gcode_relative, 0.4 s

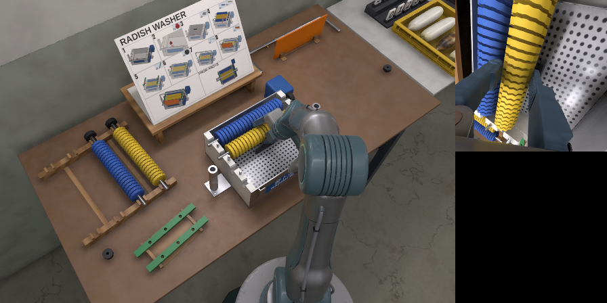R 505 -185 105, 40 6 -91, -90 -14 -41, 50. Base. Camera -61 241 1172, 46 -23 -86, -44 -90 0

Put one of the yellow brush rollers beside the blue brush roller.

G91 G1 X0.2 Y0.1 Z-0.6 A0.0 B0.2 C0.0 S65.3
